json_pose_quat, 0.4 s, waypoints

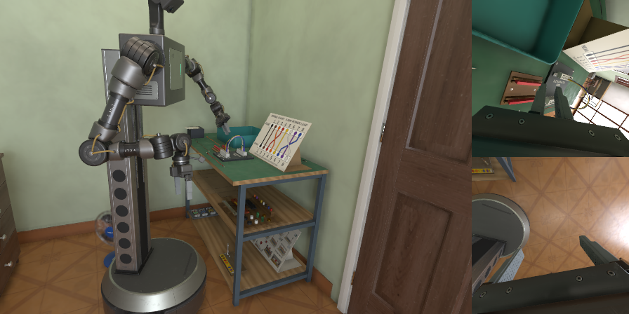R 224 -274 805, 11 -19 -98, 56 -80 22, 110. L 335 562 899, 45 -53 -72, 49 -53 69, 17. Base. Camera 459 -1265 1265, -3 96 -28, 100 5 5
{"right": {"position": [0.224, -0.274, 0.805], "rotation": [0.109, 0.948, 0.299, 0.023], "gripper": 0.110}, "left": {"position": [0.335, 0.562, 0.899], "rotation": [0.354, 0.865, 0.333, 0.124], "gripper": 0.017}, "base": [0.000, 0.000, 0.000]}

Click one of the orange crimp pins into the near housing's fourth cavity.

{"left": {"position": [0.279, 0.640, 0.895], "rotation": [0.264, 0.923, -0.065, 0.270], "gripper": 0.020}}
